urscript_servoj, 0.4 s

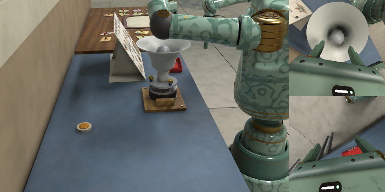R joints 35 91 -41 121 112 -93 59, 353 -433 136, 0 0 -100, 0 100 0, 110. L joints 98 14 -68 92 150 -147 -162, 463 34 326, 0 -1 -100, -87 49 0, 76. Torso joints 312. Base. Camera 86 1215 688, 32 -82 -47, -93 -36 -1
servoj([0.6126, 1.5828, -0.7087, 2.1073, 1.9479, -1.6282, 1.0238]) # right
rq_move(0) # right
servoj([1.7160, 0.2412, -1.1782, 1.6022, 2.6232, -2.5621, -2.8239]) # left
rq_move(79) # left
set_torso([0.312])
set_base([0.000, 0.000, 0.0000])

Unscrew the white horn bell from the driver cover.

servoj([1.6631, 0.2478, -1.1706, 1.6307, 2.5735, -2.5547, -2.8262]) # left
set_base([0.000, 0.000, -0.0003])
